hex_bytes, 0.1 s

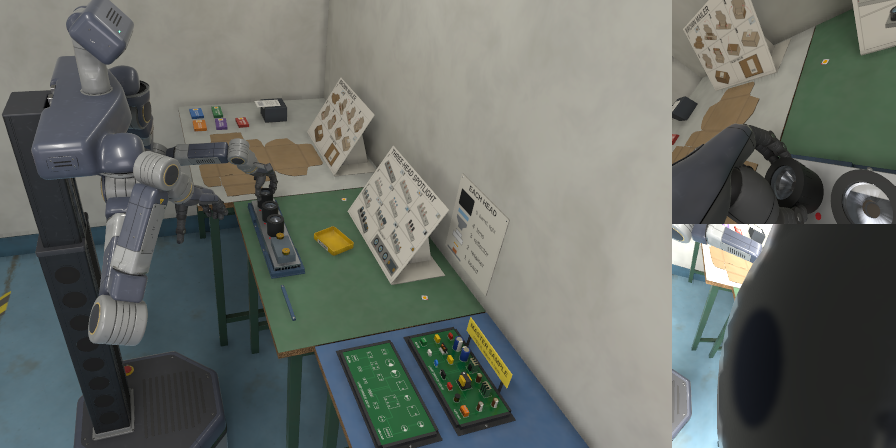R -279 738 1016, 0 100 0, 42 -1 91, 96, tips 15 -12 123, 21 106 124, 4 106 125, -13 107 122, -28 104 102. L -185 1017 1614, 1 100 -1, -53 0 -85, 50, tips 16 -14 124, 24 -79 125, 7 -80 125, -10 -43 56, -22 -41 51. Base. Camera 1106, 4 57 82, 100 -7 0

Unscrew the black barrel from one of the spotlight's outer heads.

7F98008028008008000008008008008008008008008008008008008008008008008047F97F88028047829F37F485D80D80D7DC7FF80D7DC80C800800800800800800800800800
